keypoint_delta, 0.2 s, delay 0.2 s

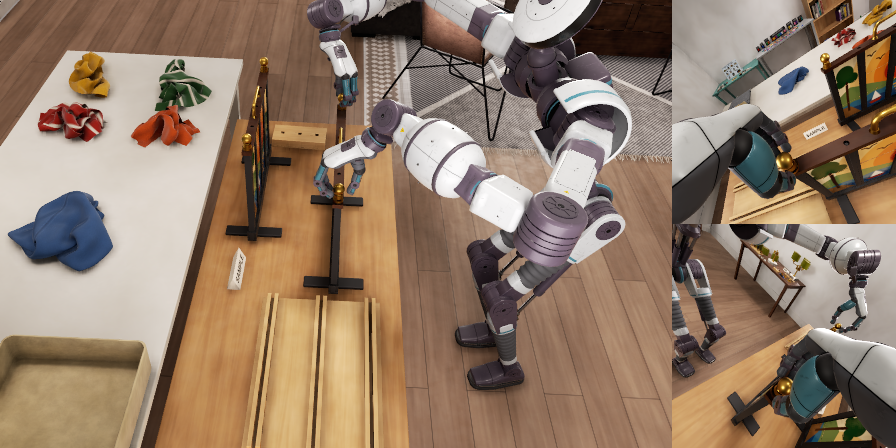R 65 1056 1736, 0 100 1, 37 1 -93, 33, tips 21 31 153, 33 85 155, 9 85 154. L 54 1055 1291, 1 100 1, 100 -1 7, 33, tips 21 -31 153, 34 -85 155, 9 -85 155. Base. Camera 1453, 3 67 74, 100 -4 0

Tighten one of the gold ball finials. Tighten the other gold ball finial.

R498500498487500464513499532t500507501i500489500m500492501 L500499502472500524524499474t500496500i500509500m500508500 B500500500
